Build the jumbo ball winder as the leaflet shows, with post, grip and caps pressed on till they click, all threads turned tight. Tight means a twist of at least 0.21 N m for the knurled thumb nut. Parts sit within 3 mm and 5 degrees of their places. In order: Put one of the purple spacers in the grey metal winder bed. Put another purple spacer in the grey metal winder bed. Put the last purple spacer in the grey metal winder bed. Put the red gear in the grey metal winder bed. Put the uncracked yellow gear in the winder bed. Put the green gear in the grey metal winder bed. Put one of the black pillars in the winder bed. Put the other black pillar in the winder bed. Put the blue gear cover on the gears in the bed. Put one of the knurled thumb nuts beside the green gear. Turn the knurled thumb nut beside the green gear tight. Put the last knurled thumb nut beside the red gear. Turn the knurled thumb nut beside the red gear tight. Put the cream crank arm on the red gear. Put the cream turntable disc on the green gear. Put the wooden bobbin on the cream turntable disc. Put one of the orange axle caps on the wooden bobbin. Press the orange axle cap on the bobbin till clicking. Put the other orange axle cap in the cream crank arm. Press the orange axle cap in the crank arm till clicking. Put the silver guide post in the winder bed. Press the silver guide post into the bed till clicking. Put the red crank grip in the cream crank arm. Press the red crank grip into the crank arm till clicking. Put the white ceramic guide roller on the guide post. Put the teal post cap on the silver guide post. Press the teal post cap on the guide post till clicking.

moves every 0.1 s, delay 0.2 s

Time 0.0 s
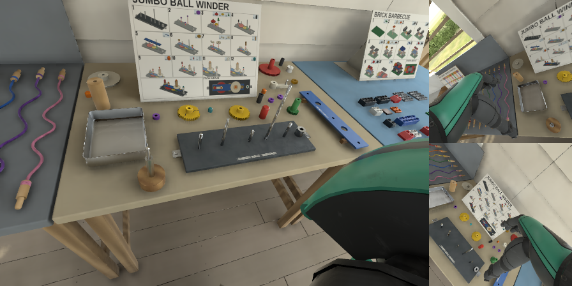C547 R556500351501600500440501580096t515488623i521606624m504606625r487607622l472604602e610512288 L459512320500600500561500421096t515512623i521394624m504394625r487393622l472396602e422489237 E463537

hold
R499503500e498507506 L499504500e497513508
R498512502e495521515 L499512501e492536520
R497522503499500499500e492536522 L498523503499500499500e490556529
R498527503e489543525 L498528504e493563531
R499526501e488544524 L499527502e497561529
R501520498e489537519 L501519498e500547522
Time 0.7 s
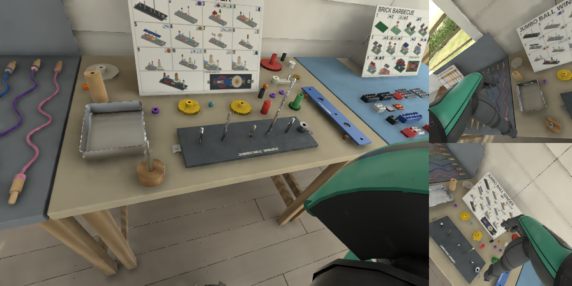C548 R557501349501600499440502580096t515488623i521606624m504606625r487607622l472604602e610514291 L460513319500600499561499420096t515512623i521394624m504394625r487393622l472396602e421495241 E463537

R503510495e493522510 L502507495e501525512
R503501495500500501500e496509504 L503498495501500501500e500506504
hold
R501498499500500500500
R500501500
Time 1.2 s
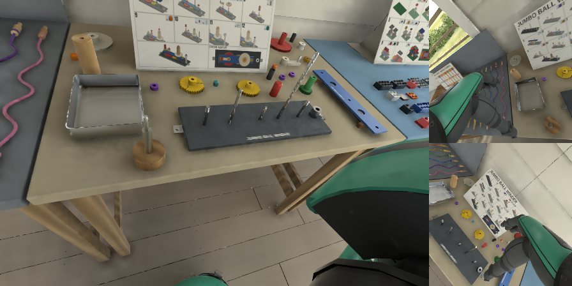C550 R562495343500600499441501581096t515488623i521606624m504606625r487607622l472604602e609517293 L464507314500600500560500420096t515512623i521394624m504394625r487393622l472396602e424502246 E463537

hold
E501500
E516499
E544497
E579495
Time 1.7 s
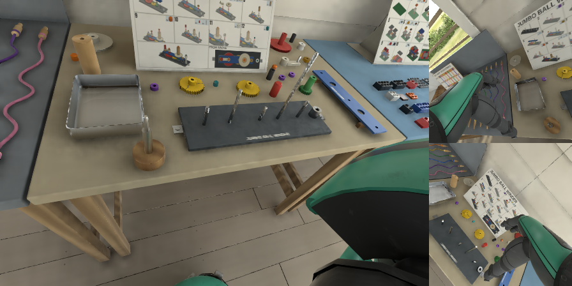C550 R563496343501600499441501581096t515488623i521606624m504606625r487607622l472604602e609517293 L464507314500600500560500420096t515512623i521394624m504394625r487393622l472396602e424502246 E463537

E607493
E618493
E609494
E581495
hold
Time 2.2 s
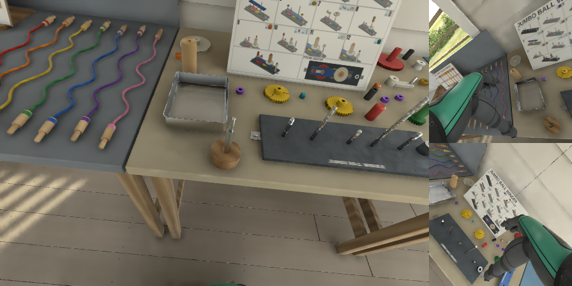C553 R604495307500600499479501598096t515488623i521606624m504606625r487607622l472604602e626516243 L502506320500600500522500403096t515512623i521394624m504394625r487393622l472396602e438501275 E487535

hold
hold
hold
hold
hold
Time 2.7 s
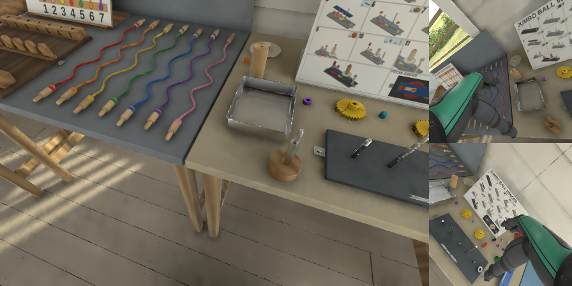C553 R619495284500600499500501600096t515488623i521606624m504606625r487607622l472604602e627517216 L522506317500600500502500400096t515512623i521394624m504394625r487393622l472396602e449501287 E500534

hold
Rm500499500
Ri498500500m500485500r500492501l500499501
Ri496500500m500453485r500462496l502480507
Ri495500500m501445465r502437471l505448498
Rm502458453r502446450l507437471
Ri498500500m502482464r502473451l505458452
Rr501495473l502487461
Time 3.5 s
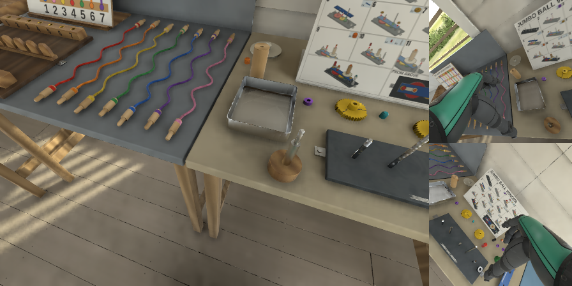C553 R619495284500600499500501600076t515488623i517605624m505554601r488553606l475566607e627517216 L522506317500600500502500400096t515512623i521394624m504394625r487393622l472396602e449501287 E500534

Rl500500482
Rr500501497
R503504502t500505501i500495501m500500499l501500498 L496497499
R507511506t500511501i500489501r500500499e502511505 L489493498500501500500e487491498
R511520511500501502500t500512501i500489501e501507489 L478492498500502500500e472487494
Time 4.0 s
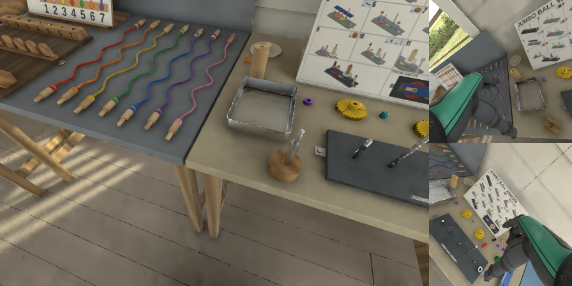C553 R619495284500600499500501600072t515488623i516605624m506544575r490540567l478538561e627517216 L522506317500600500501500400096t515512623i521394624m504394625r487393622l472396602e449501287 E500534

R516528514501503503500t500513500i500488500e497498469 L465494496500503499500e457487493
R521536516501505504500t500512500i500487500e495496464 L454497494500504499500e445490490
R525541519501506505500t500513500i500487500 L448499493500505499500e438490483
R526544521501506506500t500514500i500487500 L446500494500505499500e437490476
R527545522501506506500t500512500i500489500 L446502494500505499500e438494471
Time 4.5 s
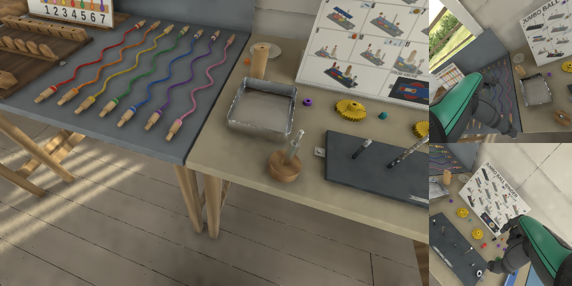C553 R625506290496600499503501600046t515505624i516588625m506544574r490540567l479539560e627519209 L509505316501600500498500400096t515512623i521394624m504394625r487393622l472396602e434497284 E500534

R527544521501506505500t500509500i500495500 L446500494500505499500e443503472
R526543521501506505500t500501500i500496500 L446501493499505499500e450515477
R526544521501506505500t500502500 L446501493499506499500e455521478
R526544522501506505500i500497500r500500499 L446502494499506499500e458522475
R526545521501506504500t501511498i501489498m500500498r500500497l500501498 L445501494499505499500e461521471
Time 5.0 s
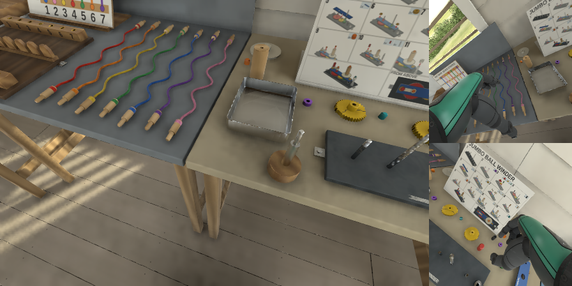C553 R638530302485599501513501599024t515520624i516573625m506544574r490540567l479539560e626520204 L480506312503600500488501401096t515512623i521394624m504394625r487393622l472396602e404497271 E500534

R526545521502506504500t500502500i500498500m500500501r500500499l500501500 L445501494499505500500
R526544521502506505500t499499500i499502500m500500501r500500501 L446501494500505500500
R526543521502506505500l500500501 L446501493500505499500
R526544521502506504500 L446502493499505499500
R526544521502506504500t500499500 L445501494499505499500
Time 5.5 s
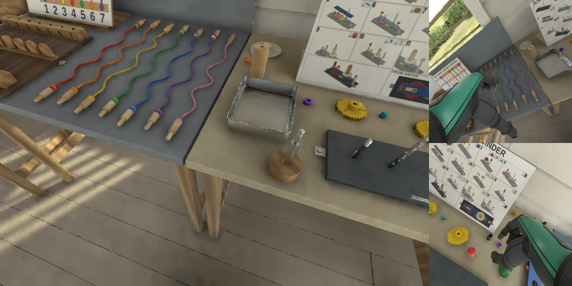C553 R651552313475597505523501597018t515523624i516570625m506544574r490540566l479540559e627522209 L452506308505600500478501402096t515512623i521394624m504394625r487393622l472396602e385508256 E500534

R524542519502505504500 L446501494499505500500
R520538517501504504500 L446502493500505500500
R515531512501504502500 L446502493500505500500
R510524508501503501500 L445501493499505499500
R506515503 L445501493499505499500
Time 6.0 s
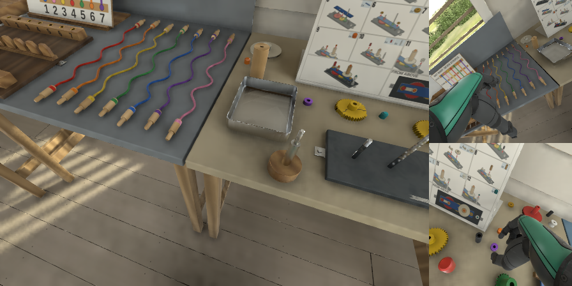C553 R662572323468594509530501595021t515522624i515571625m506544575r490540566l479540560e628527222 L425507304507600499469501405096t515512623i521394624m504394625r487393622l472396602e375518240 E500534

R502508501 L446501493499505499500
R501502500 L448502494499505500500
L450503494499505500500
L457506495500504500500
L467509496500503500500
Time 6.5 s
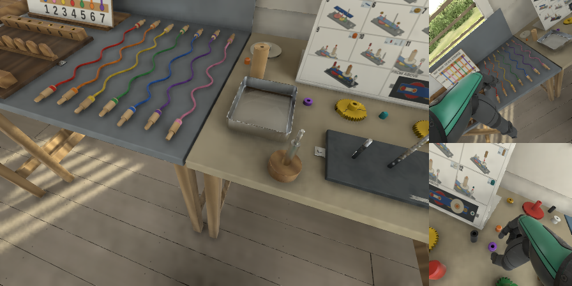C553 R664578324467594511532500595021t515522624i515571625m506544575r490540566l479540560e628529225 L399508301509600497461500408096t515512623i521394624m504394625r487393622l472396602e372522228 E500534

L479509497
L491505499
L498501500500500500500
hold
hold
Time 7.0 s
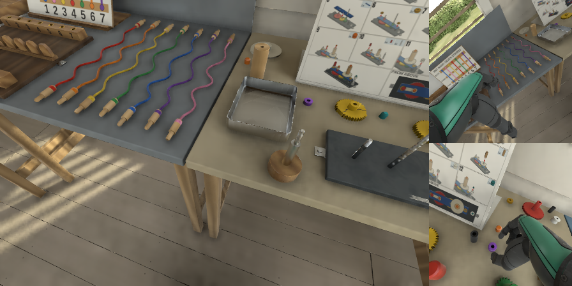C553 R664578324468594511532500595021t515522624i515571625m506544575r490540566l479540560e628529225 L386512299509600496457501409096t515512623i521394624m504394625r487393622l472396602e371524224 E500534

R496506503
R492513506
R493516506 L500500500
R498514503
R500510500
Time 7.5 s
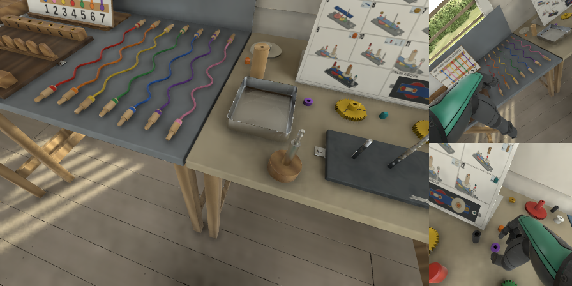C553 R662581326468594511532500595021t515522624i515571625m506544575r490540566l479540560e628529226 L387511299509600496457501410096t515512623i521394624m504394625r487393622l472396602e371524224 E500534

R500507499
R499507500
hold
Rt499499501
hold
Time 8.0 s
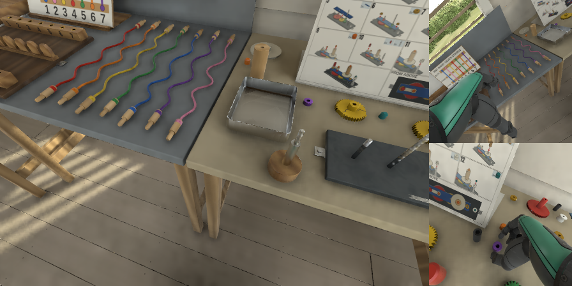C553 R662584326468594511532500595020t516523624i515571625m506544575r490540566l479540560e628530227 L387512299509600497457501410096t515512623i521394624m504394625r487393622l472396602e372524224 E500534

Rt500504500i501496500m500500498r500500499l500500499
R500505500t499499500i500500501m500500499l500499500
R500502499501500501500i500501500m499500500
R500500499t499503500i499497500m500500501
Ri499495500r500500501
Ri500496500
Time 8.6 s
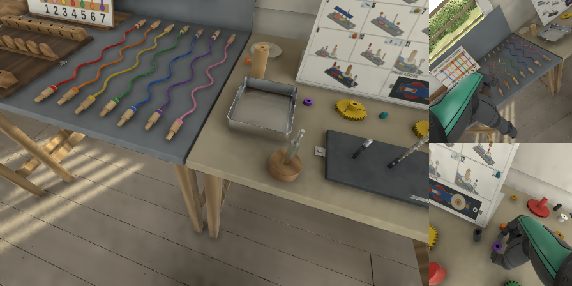C553 R662584326467594511532500595019t516523624i516570625m506544573r490540566l478539559e628530227 L387512299509600496457501410096t515512623i521394624m504394625r487393622l472396602e372524224 E500534

Rt499504500i500495500
Rt500504500i501495500
Ri500495500
Rt499504500i500495500
Rt499504500i500495500
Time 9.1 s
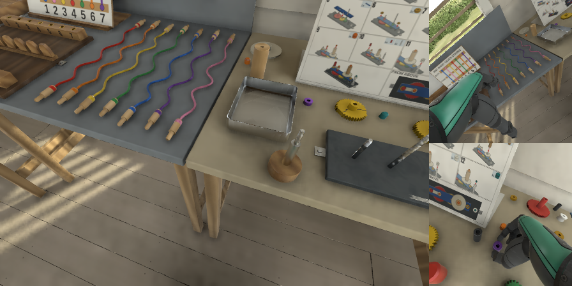C553 R662583326467594511532500595012t515527624i515564626m506543574r490540566l478539560e628530226 L387511299509600496457501410096t515512623i521394624m504394625r487393622l472396602e371524224 E500534

Rt499501500i500498500
Rt500505498i501495498m500500499r500501498l501501499
Rt500507498i501493497m500500497r500500497l501501497
Rt500509498i501492498
Rt500508499i501494499m500500497r500500497l501500497
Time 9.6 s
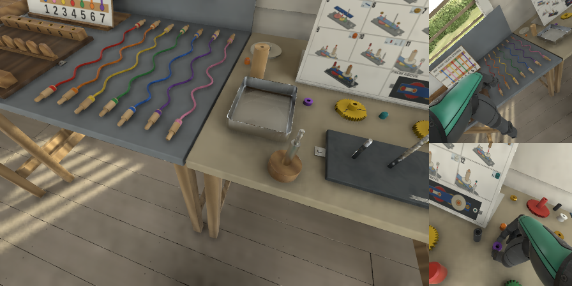C553 R662583326467594511532500595009t515528625i515561626m506544574r490540566l478539560e628530226 L387511299509600496457501410096t515512623i521394624m504394625r487393622l472396602e371524224 E500534

Rt500507499i501495499m500500497r500500497
Rt500506499m500500497r500500497l500500498
Ri501494498m500500497r500501498
Rt500507498i501493498m500500497r500501498l500501499
Rt500508498i501492498l500501498
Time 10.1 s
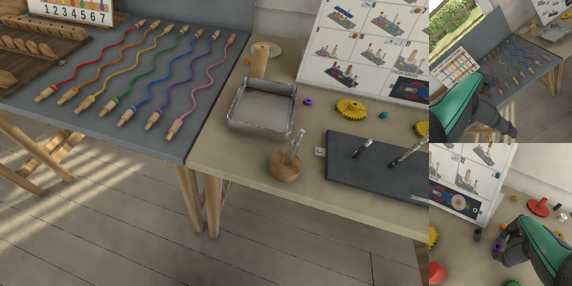C553 R662583326467594511532500595008t515529625i516560626m507544569r490540561l479540555e628530226 L387511299509600496457501410096t515512623i521394624m504394625r487393622l472396602e371524224 E500534

R500499500m500500498r500501498
R500498500
R500495500t501507499i501494498
R500491500t501505499i500496498
R498481499500498500500m500500501r500500501l500500501
R495472497500496500500t501506499
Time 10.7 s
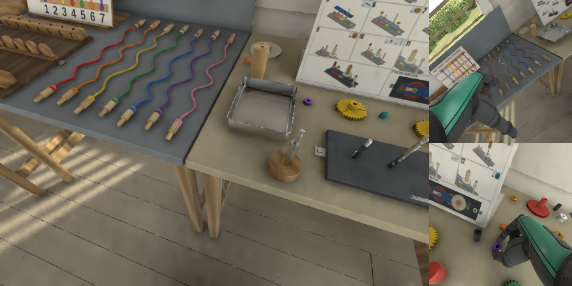C553 R662583326467594511532500595008t515529624i516560626m507544566r490541558l479541553e628529225 L387511299509600496457501410096t515512623i521394624m504394625r487393622l472396602e371524224 E500534

R487465490500494500500m500500502
R479463483500492500500
R472463478500490500500
R469465477500489501500
R467467476500488501500i501493498
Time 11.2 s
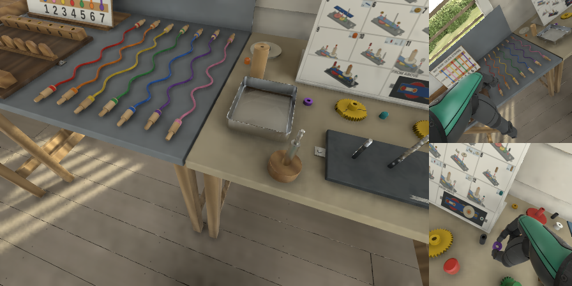C553 R657569322466594509525500597008t515529625i515561625m507544567r490541559l478541554e628526220 L387511299509600496457501410096t515512623i521394624m504394625r487393622l472396602e371524224 E500534

R467468475500488501500t501506498i501492498m500500499e496494474
R467468475500489501500t501507498r500500499
R467468475500489501500t501508498i501492498m500500498r499501499l500500499
R466469475500489501500r499501498
R466468475500489501500m500501498
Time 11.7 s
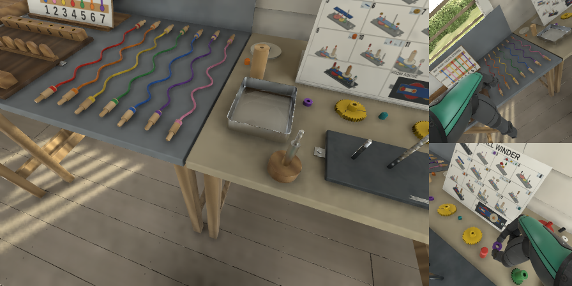C553 R641553309466594503507499600008t516529624i516560625m507544567r490541559l478541554e627522207 L387512299509600496457501410096t515512623i521394624m504394625r487393622l472396602e371524224 E500534

R467468476500489501500l501501499
R469470476499489501500
R472474479499490501500
R476480482500492501500
R482489487500495501500
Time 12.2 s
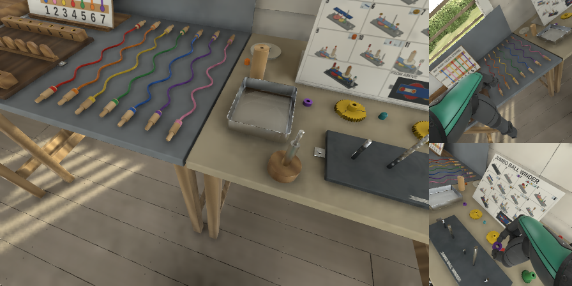C553 R627539298466594497490499600008t516529624i515560626m507545565r490542558l478541553e624520198 L387512299509600496457501410096t515512623i521394624m504394625r487393622l472396602e371524224 E500534

R489498492
R495501496t500507498i501493498
Rt500505499i501495499m500499501r500500501l500499501
Rm500499502r500499502
Rl500499502
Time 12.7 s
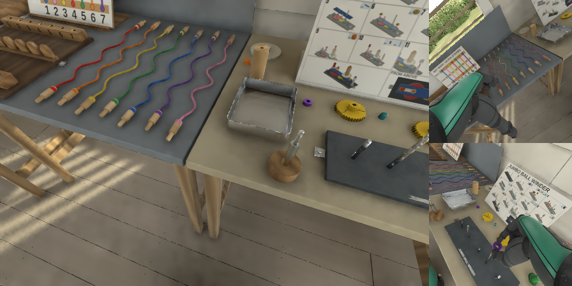C553 R617533290466594494481500598008t516529624i515560626m507545565r490542558l479542552e623520194 L387512299509600496457501410096t515512623i521394624m504394625r487393622l472396602e371524224 E500534

Rm500500502
R499501500
R498502501
R498503501
R499503500
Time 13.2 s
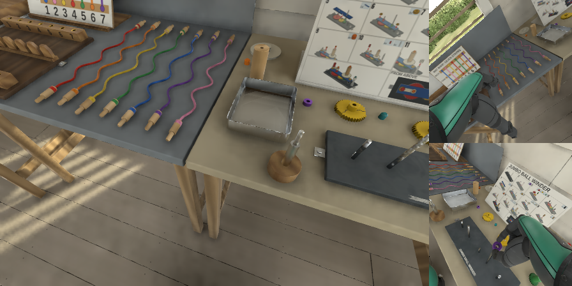C553 R617533290466594493481500598008t515529624i516561626m507544567r490541560l478540554e623520194 L387512299509600496457501410096t515512623i521394624m504394625r487393622l472396602e371524224 E500534

R500503499
R500503500
R500503500
R500503500
R500503499
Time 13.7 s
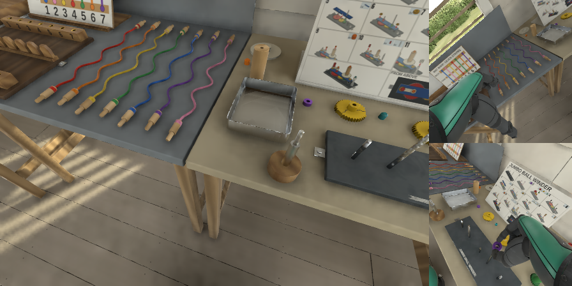C553 R617535290466594493481500598008t515529624i516561626m507544567r490541560l478540554e623520194 L387512299509600496457501410096t515512623i521394624m504394625r487393622l472396602e371524224 E500534

R500503500
R500502500
R500501500
hold
hold
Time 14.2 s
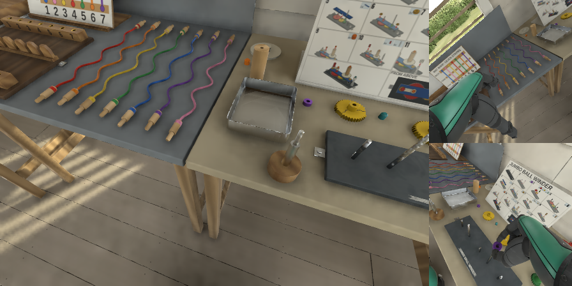C553 R617537290466594493481500598008t515529624i516561626m507544567r490541560l478540554e623520193 L387512299509600496457501410096t515512623i521394624m504394625r487393622l472396602e371524224 E500534

R500506500
R500513500500500501500
R500521499t502505499r500500501
R500526499
R500530500
